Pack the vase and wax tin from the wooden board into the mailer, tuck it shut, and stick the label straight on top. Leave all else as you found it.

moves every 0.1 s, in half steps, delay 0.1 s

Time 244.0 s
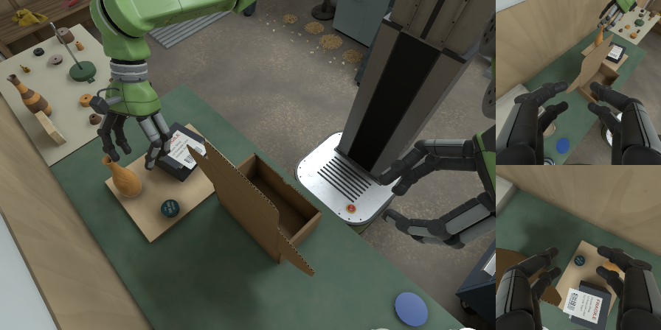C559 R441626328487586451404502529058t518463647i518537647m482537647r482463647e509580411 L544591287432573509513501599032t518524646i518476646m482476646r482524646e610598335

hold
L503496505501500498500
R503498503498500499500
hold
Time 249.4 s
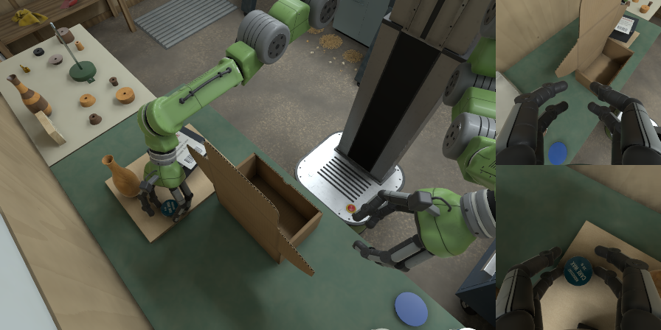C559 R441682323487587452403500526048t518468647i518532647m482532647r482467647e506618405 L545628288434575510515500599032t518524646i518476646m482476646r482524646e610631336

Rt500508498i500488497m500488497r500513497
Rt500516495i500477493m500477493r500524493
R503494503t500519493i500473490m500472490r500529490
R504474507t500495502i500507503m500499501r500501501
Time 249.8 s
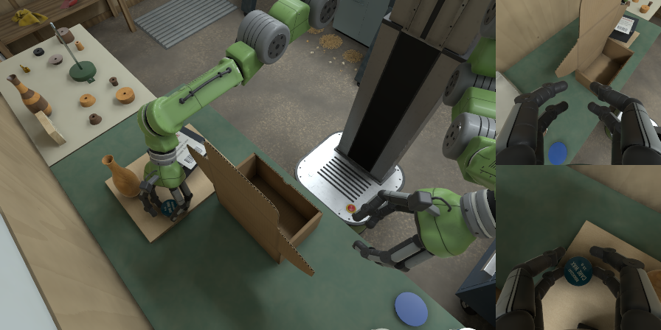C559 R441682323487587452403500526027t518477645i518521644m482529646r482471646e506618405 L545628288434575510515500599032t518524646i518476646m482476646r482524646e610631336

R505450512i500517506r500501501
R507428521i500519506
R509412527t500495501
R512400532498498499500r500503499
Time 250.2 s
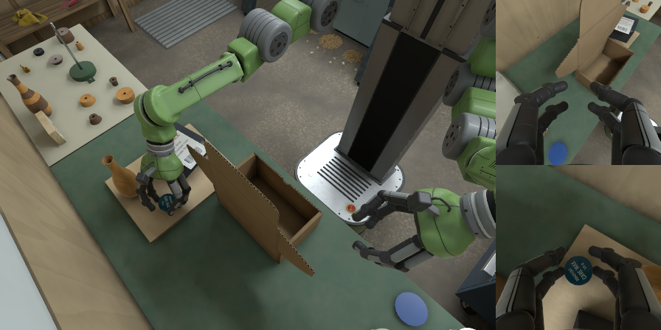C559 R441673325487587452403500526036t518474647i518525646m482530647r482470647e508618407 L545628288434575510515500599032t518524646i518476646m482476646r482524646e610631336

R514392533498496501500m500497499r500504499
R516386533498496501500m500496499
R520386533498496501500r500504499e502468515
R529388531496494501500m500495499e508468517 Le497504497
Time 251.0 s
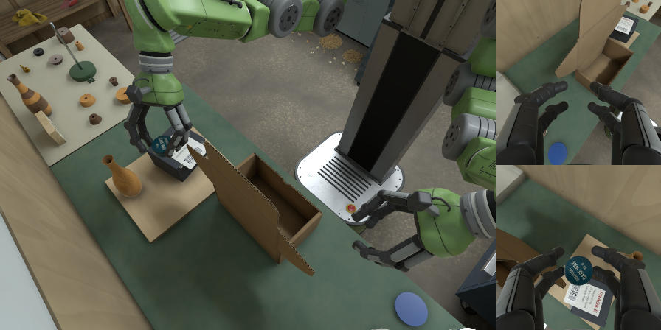C559 R452627337487583445402498521040t518472647i518528646m482530647r482470647e514608417 L545628288434575510515500599032t518524646i518476646m482476646r482524646e610632336

R595434516490486499500r500506499
R606454507492482500500m500494498e546510515
R613472498492480500500m500493498
R616494486492476500500r500507499
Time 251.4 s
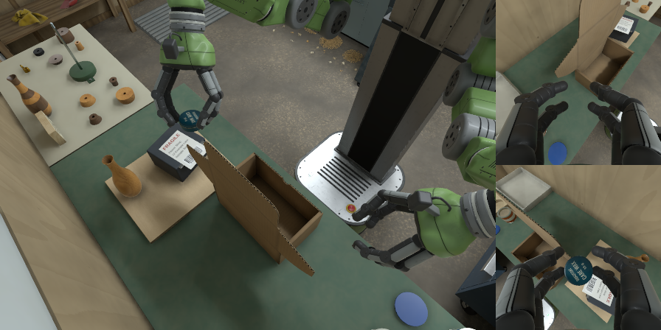C559 R475612340492577437401498510040t518472647i518528646m482529647r482470647e527610422 L545628288434575510515500599032t518524646i518476646m482476646r482524646e609632335

R614510478494470500500
R607530467498464499500m500493499
R597544456500460500500r500508498
R585558447506458502500
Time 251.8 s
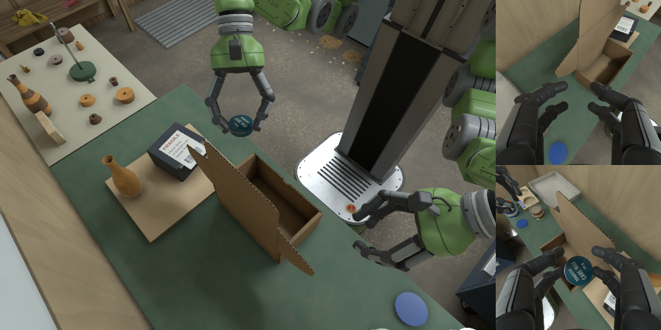C559 R498615334505575434401496488040t518472647i518528646m482529647r482470647e535615422 L545628288434575510515500599032t518524646i518476646m482476646r482524646e609632335

R572570441509454505500m500492499
R555578436513452504500r500508498
R542586437517452505500m500491498
R533590441517454505500r500509498
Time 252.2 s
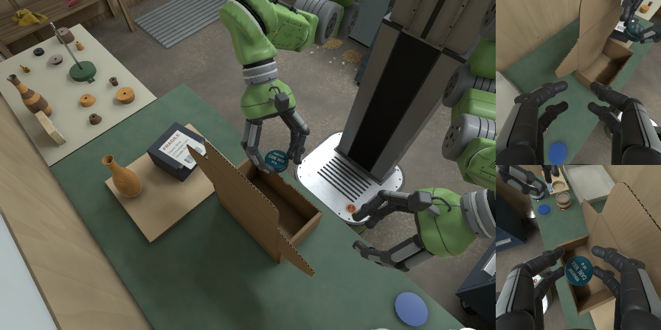C559 R512629323522580444409496459040t518472647i518528646m482530647r482471647e536616414 L545628288434575510515500599032t518524646i518476646m482476646r482524646e609632335

R525590447517458505500
R515576469512474503500m500491498
R505558491503490503500
R501532502m500490498
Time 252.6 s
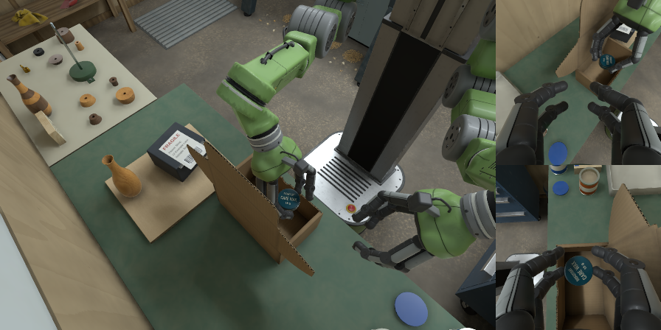C559 R518650311534587464425501434040t518472647i518528646m482529647r482471647e533615401 L545628287434575510515500599032t518524646i518476646m482476646r482524646e609632336

hold
Rr500510498
Re492536485
R500500500m500489497
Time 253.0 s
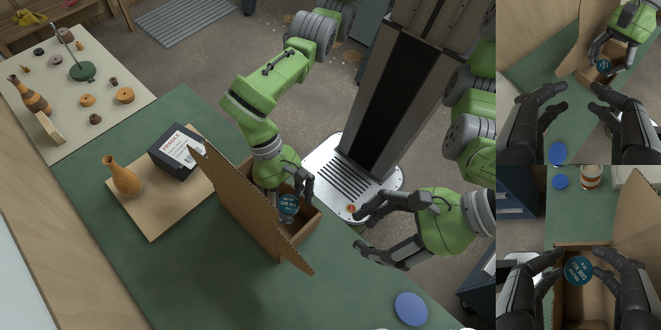C559 R518652312533587463425500433040t518472647i518528646m482529647r482471647e533616401 L545628288434575510515500599032t518524646i518476646m482476646r482524646e609632336

hold
hold
R497518503r500511498
R494542500
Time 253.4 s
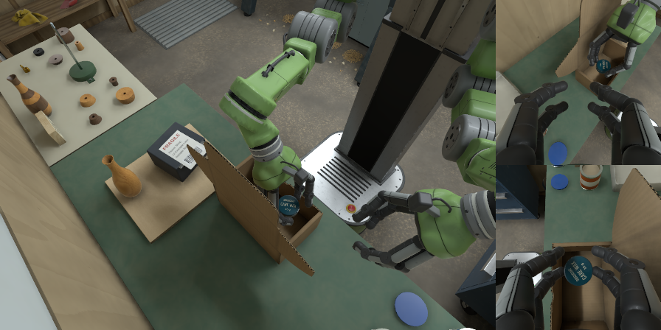C559 R518653311533587463425500433040t518472647i518528646m482529647r482471647e533617401 L545628288434575510515500599032t518524646i518476646m482476646r482524646e609632335

R493560496
R491570495m500489498
R494576498r500512497
R498576501
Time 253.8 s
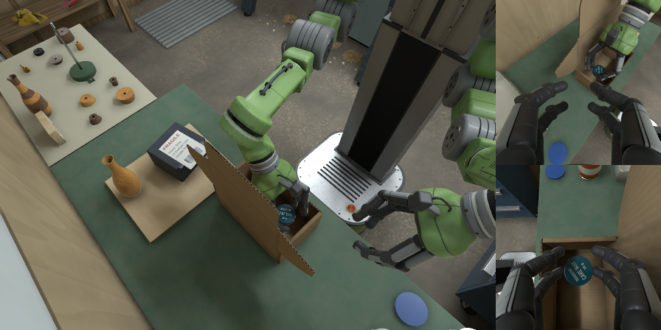C559 R516665310533587463425500433040t518472647i518528646m482529647r482471647e532622400 L545628288434575510515500599032t518524646i518476646m482476646r482524646e609632335

R499566504
R501552504m500488497r500512497
R501538502
R501528502r500513497
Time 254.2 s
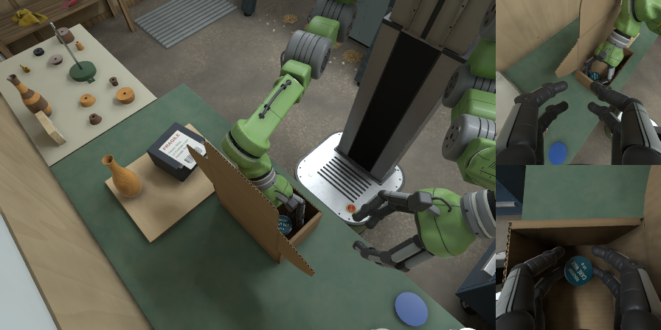C559 R516680310533587463425500433040t518472647i518528646m482529647r482471647e533629400 L545628288434575510515500599032t518524646i518476646m482476646r482524646e609632335

R501514504
Rm500487497
hold
hold
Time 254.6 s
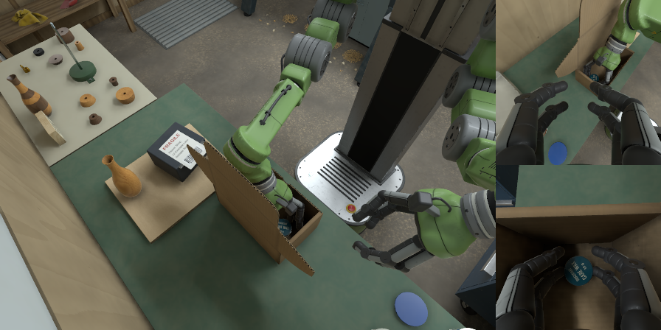C559 R516684310533587463425500433040t518472647i518528646m482529647r482471647e533631401 L545628288434575510515500599032t518524646i518476646m482476646r482524646e609632335

Rt500494500i500506500m500493497r500507498
Ri500507500m500495498r500505498
Rm500496498r500504498
Rt500498500i500503500m500497499r500504499
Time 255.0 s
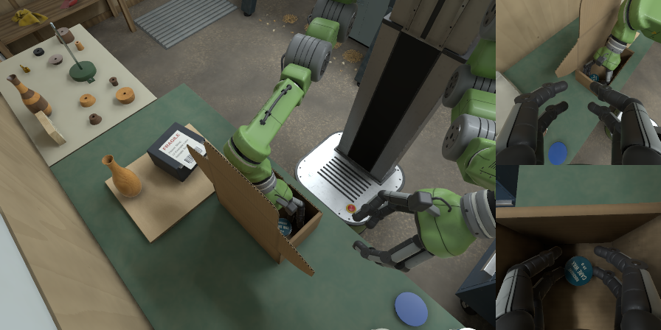C559 R516684310533587463425500433050t518467647i518533646m482529646r482471646e533631401 L545628288434575510515500599032t518524646i518476646m482476646r482524646e609632335

Rm500497499r500503499
Rm500498499r500502499
Rm500499499r500501499
Rm500500499r500501500
Rm500501500r500499500
Rr500499501
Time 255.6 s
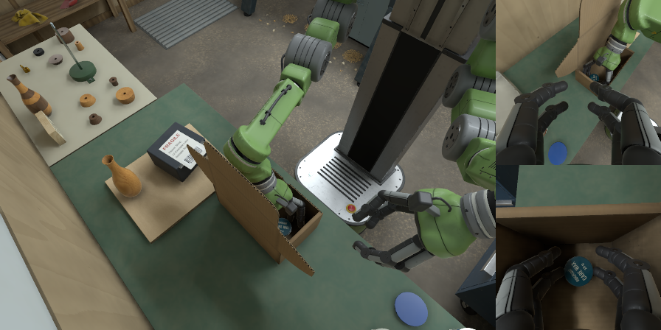C559 R516684310533587463425500433052t518466647i518534646m482531645r482470645e533631401 L545628288434575510515500599032t518524646i518476646m482476646r482524646e609632335

Rm500501501r500498501
Rm500502501r500497501
Rm500503501r500497500
R499500502
hold
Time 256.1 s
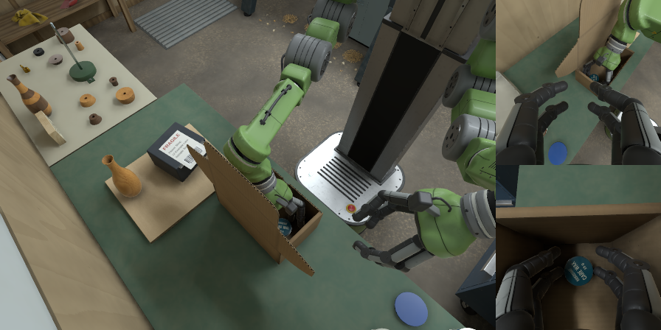C559 R516684310533587463425500433052t518466647i518534646m482533646r482467647e533631401 L545628288434575510515500599032t518524646i518476646m482476646r482524646e609632335

hold
R499498504
hold
R498498506
R489494518
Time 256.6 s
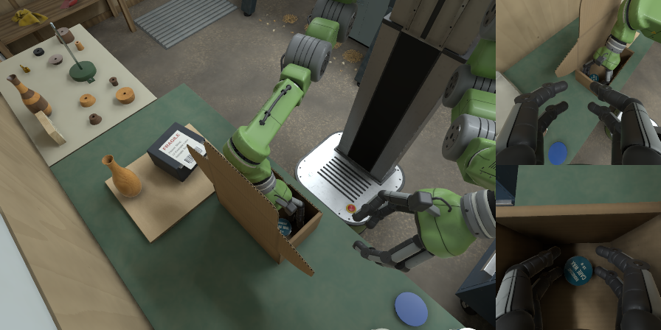C559 R515684310533587463425500433052t518466647i518534646m482534646r482466646e533631401 L545628288434575510515500599032t518524646i518476646m482476646r482524646e609632335

R477484529
R475456530
R480424526
R490400520
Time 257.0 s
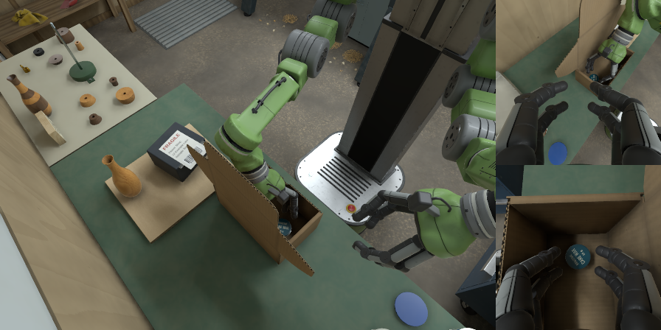C559 R511678314533587463425500434052t518466647i518534646m482534646r482466646e531630404 L545628288434575510515500599032t518524646i518476646m482476646r482524646e609632335

R496392522498502499500e492460506
R489400540490514499500
R477420562480526499500
R458444584472532496500
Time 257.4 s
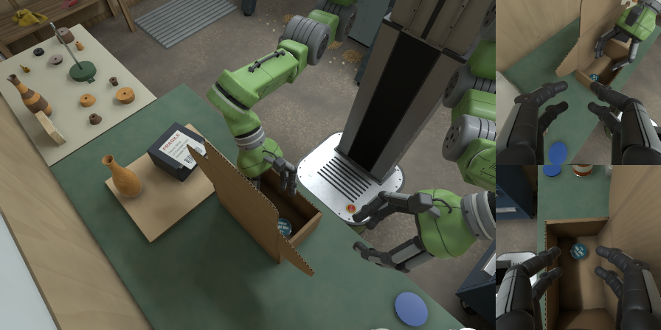C559 R507655323528583452419494442052t518466647i518534646m482534646r482466646e533626413 L545628288434574510515500599032t518524646i518476646m482476646r482524646e609632335

R442466596467534493500
R432486597467532491500
R423496591467530491500
R417502583468528489500
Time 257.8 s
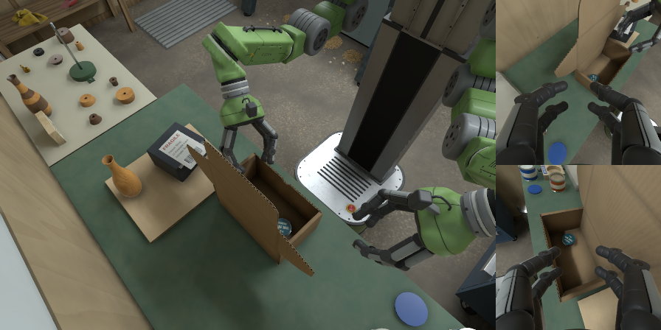C559 R495650340518569430408487463052t518466647i518534646m482534646r482466646e536634430 L545628288434575510515500599032t518524646i518476646m482476646r482524646e609632335

R414508578470528490500
R410510571469526491500
R405510565469526491500
R399512559469528493500
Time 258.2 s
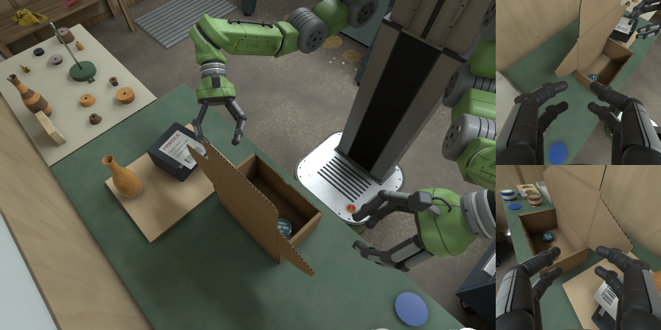C559 R476651355507550414402488485052t518466647i518534646m482534646r482466646e537642443 L545628288434575510515500599032t518524646i518476646m482476646r482524646e609632335

R397514550469528493500
R394514539469528493500
R393514528468530495500
R390516515467532499500
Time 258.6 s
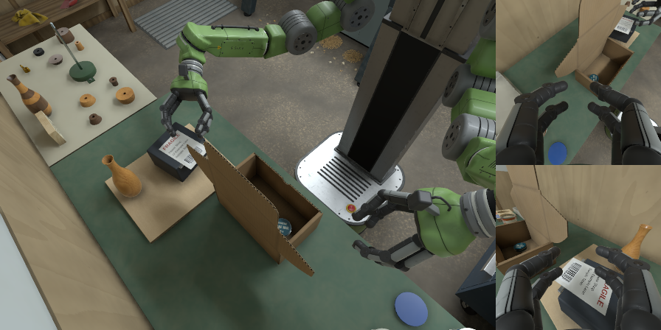C559 R452653365491529405401493507053t518466647i518534646m482534646r482466646e531647448 L545628288434575510515500599032t518524646i518476646m482476646r482524646e609632335

R391516503465532501500
R394514485462532502500
R403512469466532503500
R433508457479524502500
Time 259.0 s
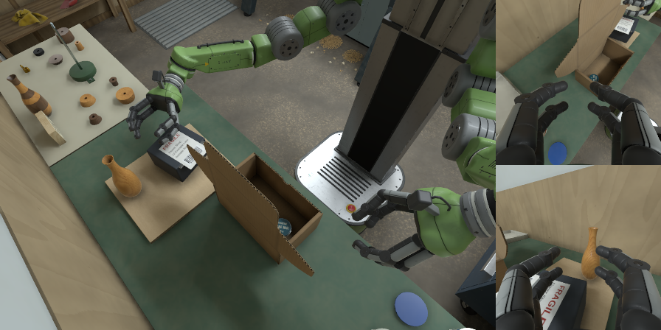C559 R425656363467501405405499533053t518466647i518534646m482534647r482466646e520651445 L545628288434575510515500599032t518524646i518476646m482476646r482524646e609632335

R465502455
R488498470
hold
R505498497500502500500e501512496 Le499498498
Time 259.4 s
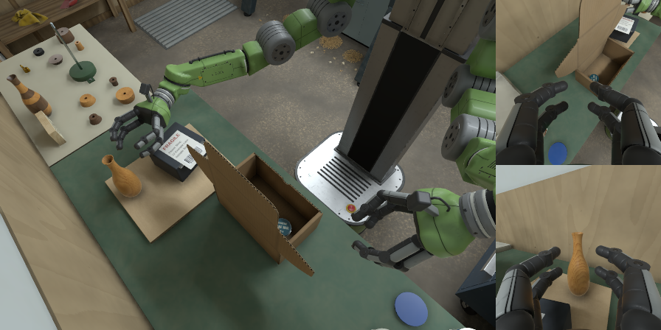C559 R420656357463497407407500537053t518466647i518534646m482534647r482466646e516650441 L545628288434575510515500599032t518524646i518476646m482476646r482524646e609632335

hold
hold
R491496479t500503500i500497500m500497500r500502500
R485498458t500505500i500495500m500495500r500505500
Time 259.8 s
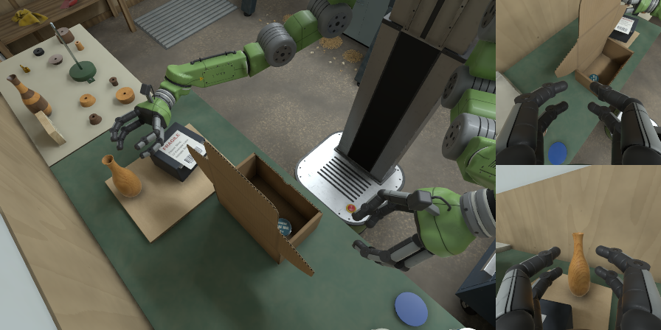C559 R420656356462497407407500538053t518466647i518534646m482534647r482466646e516652441 L545628288434575510515500599032t518524646i518476646m482476646r482524646e609632336

R484496452t500505500
R485496456t500505500i500495500m500495500r500505500
R485496463t500501500i500498500m500498500r500501500
R488496468t500508498i500489498m500489498r500511498
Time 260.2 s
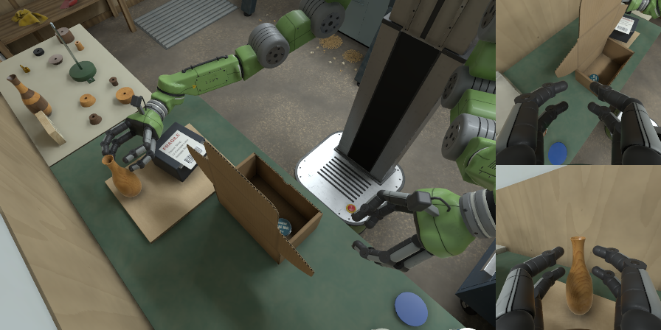C559 R415656345462497407407500538041t518472647i518529647m482529647r482471646e509647434 L545628288434575510515500599032t518524646i518476646m482476646r482524646e609632336

R495496482t500501500i500498500m500498500r500502500
Rt500505499i500493499m500493499r500507499
Rt500497501i500503501m500503501r500497501
hold
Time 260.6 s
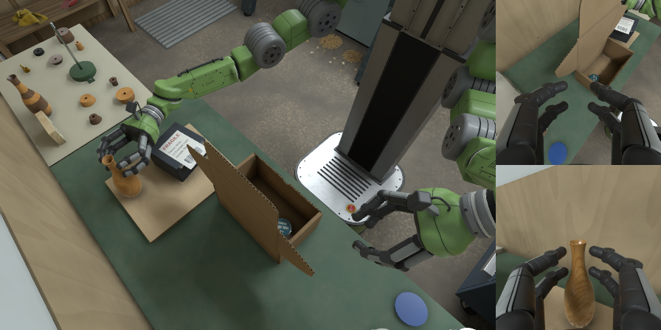C559 R414656342462497407407500538031t518476646i518523646m482523646r482476646e507645432 L545628288434575510515500599032t518524646i518476646m482476646r482524646e609632336

hold
Rm500502500
Ri500501500
R504498501
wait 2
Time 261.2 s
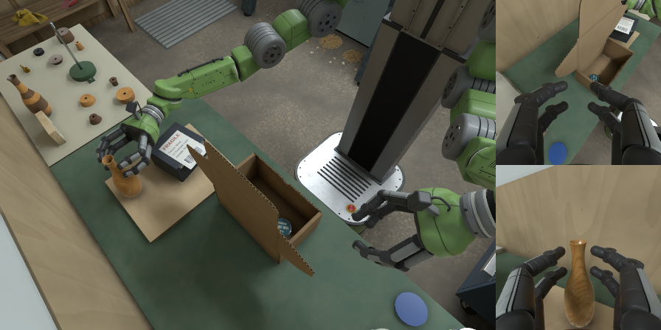C559 R414656342462497407407500538038t518473647i518527647m482527646r482473646e508645432 L545628288434575510515500599032t518524646i518476646m482476646r482524646e610632336

hold
Rt500505500i500494500m500495500r500505500
Rt500511500i500489500m500489500r500511500
Rt500512500i500488500m500488500r500512500
Ri500492500m500492500r500508500
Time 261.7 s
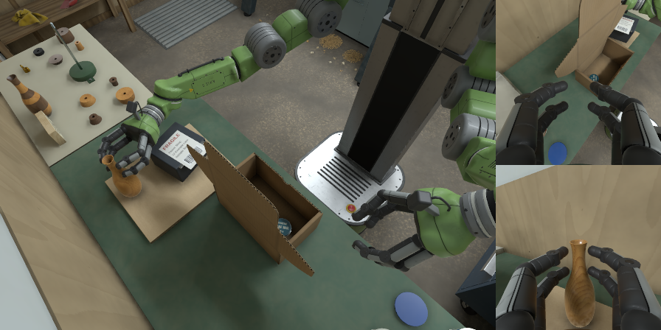C559 R414656342462497407407500538024t518480647i518520647m482521647r482479647e508645432 L545628288434575510515500599032t518524646i518476646m482476646r482524646e610632336

Rt500505497i500490496m500489496r500510496
Rt500517490i500473485m500471485r500528485
Rt500528483i500460473m500457472r500542473
Rt500529483i500460473m500457471r500543471
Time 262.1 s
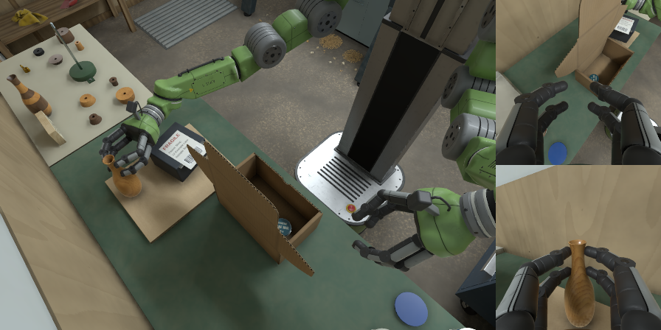C559 R414655342462497407407500538015t518484645i518515645m482518646r482482646e508645432 L545628288434575510515500599032t518524646i518476646m482476646r482524646e610632336

R503486503t500523488i500467481m500464479r500536479
R504462507t500519491i500472485m500469484r500531484
R513434514505500504500t500521490i500470483m500467482r500533482
R531418521516498511500t500520490i500471484m500468483r500532483
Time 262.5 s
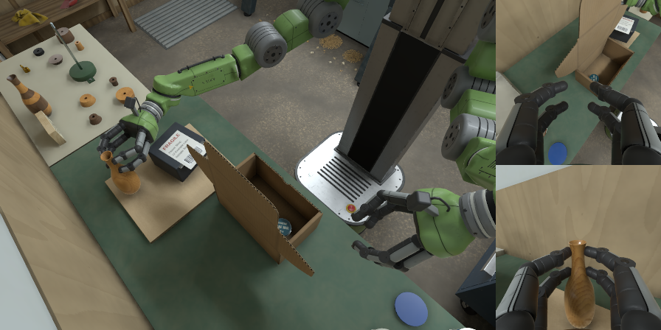C559 R415649343462498407407498538015t518484645i518515645m482518646r482482646e510644434 L545628288434575510515500599032t518524646i518476646m482476646r482524646e610632336

R553412525526494518500t501522489i500468482m500465480r500535480
R575416523539492523500t501525486i500464478m500461476r500539476
R592428521547490525500t501528484i500461474m500458472r500542472
R603442518547488525500t500528484
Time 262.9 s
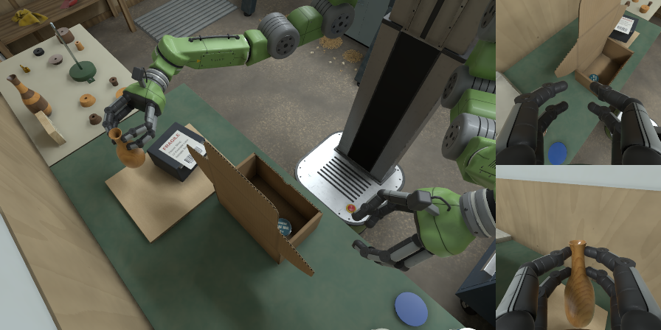C559 R428634347465514407408478532014t518485645i518515645m482518646r482482646e517641437 L545628288434575510515500599032t518524646i518476646m482476646r482524646e610632336

R608454513546486523500
R612462506546486521500
R616472499547484519500
R619480491547482517500
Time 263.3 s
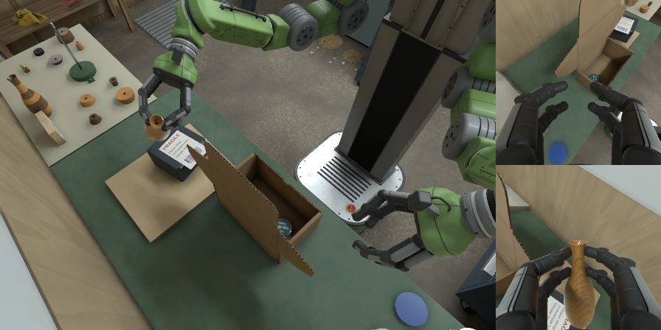C559 R451625350468539414412455512014t518485645i518515645m482517646r482482645e529637439 L545628288434575510515500599032t518524646i518476646m482476646r482524646e609632335

R617486481548480513500
R615492467551480510500
R610502456552480506500
R602512445554478500500
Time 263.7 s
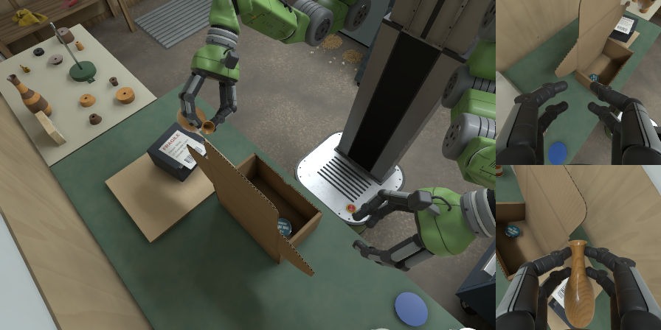C559 R479624344474568432417448480014t518485645i518515645m482517646r482482645e538628431 L545628288434575510515500599032t518524646i518476646m482476646r482524646e609632335

R592520438555478497500
R583528432554480492500
R577540430551480487500
R571548430550482485500
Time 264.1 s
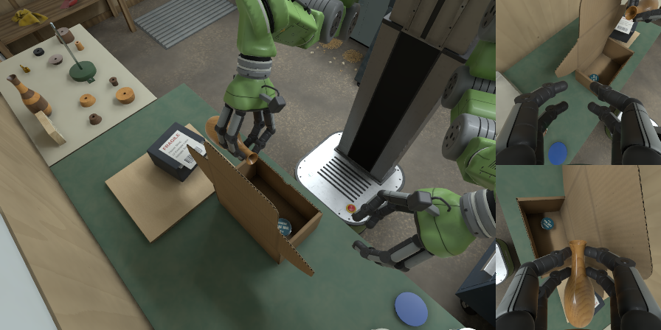C559 R495631331485589457420464453014t518485645i518515645m482517646r482482645e539616418 L545628288434575510515500599032t518524646i518476646m482476646r482524646e609632336

R562552434546484484500
R551552442540486484500
R542554452531486486500
R526552472519492491500
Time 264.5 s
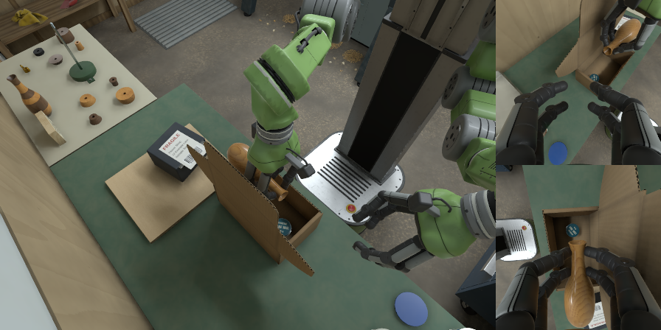C559 R508643318500599490424493436014t518485645i518515645m482518646r482482645e538600396 L545628288434575510515500599032t518524646i518476646m482476646r482524646e609632336

R511550491507496496500
R504534501
R501512502
hold
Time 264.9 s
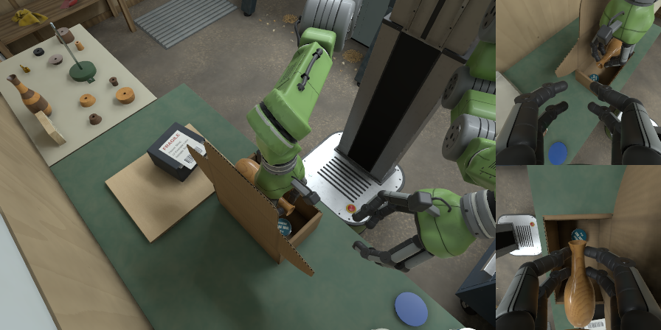C559 R511652315504600496426500433014t518485645i518515645m482518646r482482645e537600389 L545628288434575510515500599032t518524646i518476646m482476646r482524646e609632336

hold
R498524501e495532495 Le499498498
R496552501
R497576503
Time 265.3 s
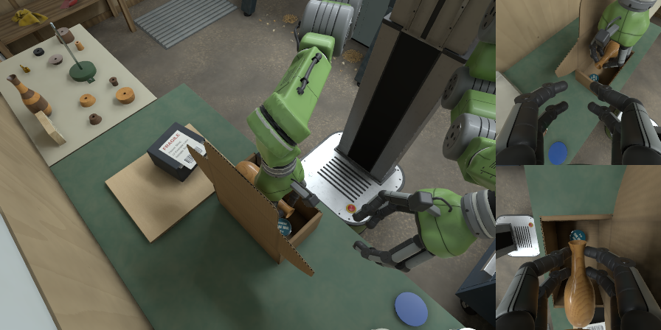C559 R511658314504600496426500433014t518485645i518515645m482518646r482482645e537606389 L545628288434575510515500599032t518524646i518476646m482476646r482524646e610632336

R498580501
R499580504
R499568504
R501550504
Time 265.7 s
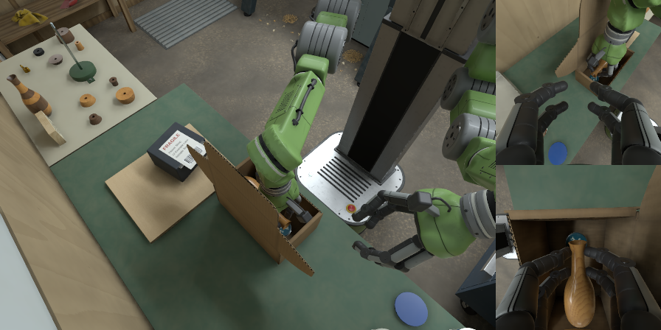C559 R510674314504600496426500433014t518485645i518515645m482518646r482482645e537614389 L545628288434575510515500599032t518524646i518476646m482476646r482524646e610632336

R501532504
R501518504
R501504504
hold
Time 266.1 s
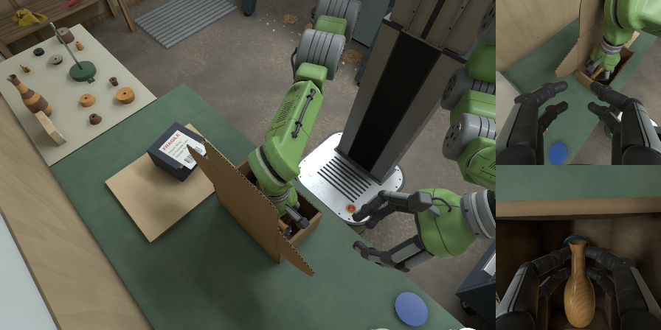C559 R510680314504600496426500433014t518485645i518515645m482518646r482482645e537619389 L545628288434575510515500599032t518524646i518476646m482476646r482524646e610632336

hold
Rt501527485
R501496504
R500496506
R500496506
hold
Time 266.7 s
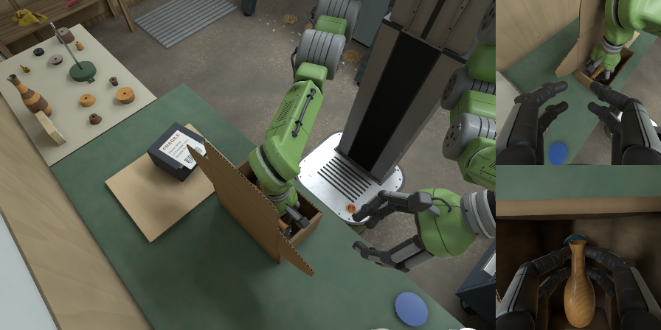C559 R510680314504600495426500433014t519485645i518515645m482518646r482482645e537619389 L545628288434575510515500599032t518524646i518476646m482476646r482524646e610632336

hold
Rt500521490i500469483m500466481r500534481
Rt500507497i500488495m500487495r500513495
Rt500499500i500500501m500500501r500500501
Rt500499500i500501500m500501500r500499500e497502497
Rt500499500i500501500m500501500r500499500
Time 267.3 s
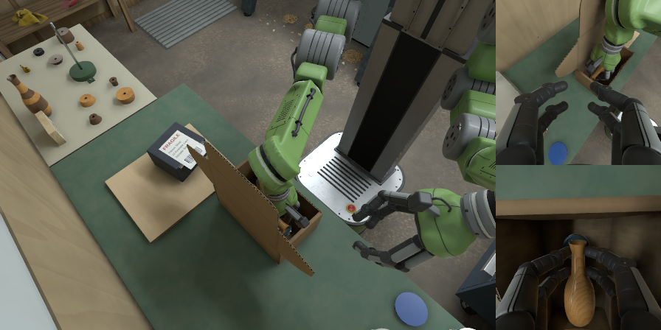C559 R510680314504600495426500433017t518483645i518516645m482519646r482481646e537619389 L545628288434575510515500599032t518524646i518476646m482476646r482524646e610632336

Rt500498500i500502499m500501499r500499499
Rm500502499r500498499
Rt500498499i500502499
Rt500500499i500501500
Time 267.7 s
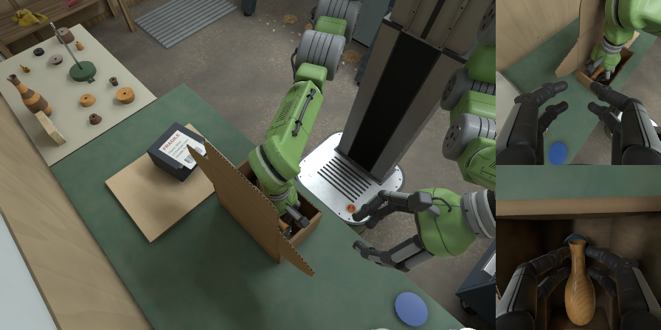C559 R510680314504600496426500433022t518481645i518518645m482521646r482479646e537620389 L545628288434575510515500599032t518524646i518476646m482476646r482524646e610632336

Rt500498501i500503501r500499501
R501494504t500497502i500504502m500501501r500499501
R501474504i500504501r500498501e497496495 L496494501498502499500e497488497
R501450504t500498501m500501501e498486493 L490492497496506499500e494482492
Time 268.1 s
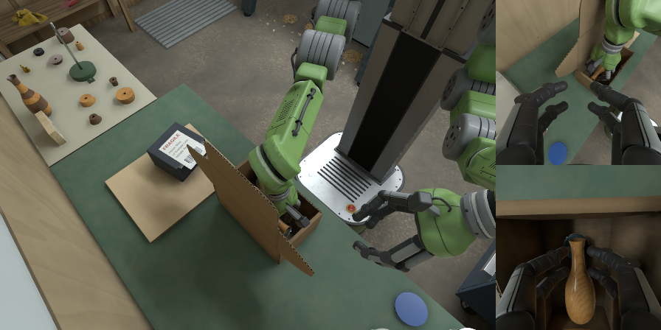C559 R510678314504600496426500433029t518478646i518522646m482523646r482477646e537620389 L545628288434575510515500599032t518524646i518476646m482476646r482524646e609631336

R501424504m500501500e497486497 L487490494495510496500e489478489
R500404506497500497500t500499500e496490493 L485490494493512496500e485476487
R492404523485500494500e491494493 L481486493491512495500e483472487
R482414541472500490500 L477486492491514495500
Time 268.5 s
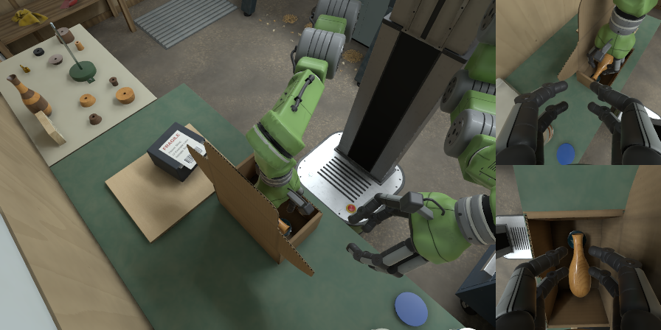C559 R510662315505600493426498433031t518477647i518524646m482524646r482476647e536618389 L542626286437577512523504597032t518524646i518476646m482476646r482524646e607627334

R470424562458502486500 L474484491489516495500
R460432578451502482500 L470482490487518494500
R446436583451500482500 L464482486485522494500
R436446582457500484500 L465486484485522494500
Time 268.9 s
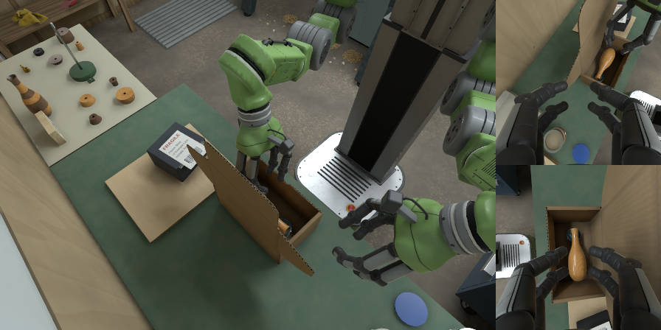C559 R503645327513591461424484437031t518476646i518524646m482524646r482476647e532626405 L536623283442580514536510593032t518524646i518476646m482476646r482524646e602620330

R427456575463502484500 L463492485485524496500
R420464571467502485500 L461498489483524495500
R413470567473504486500 L460504493483524495500
R410474564479504486500 L464508496485522496500
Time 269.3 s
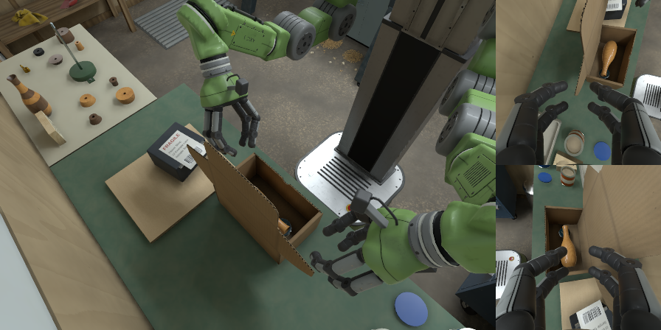C559 R487636342521575438421475444031t518476646i518524646m482524646r482476647e524631422 L527623279449584515553518583032t518524646i518476646m482476646r482524646e594613325

R406480555483504487500 L470514502488518497500
R399490549487504486500 L478518504492512498500
R402506531486504482500 L485518508494506500500
R406522511484504475500 L493516509
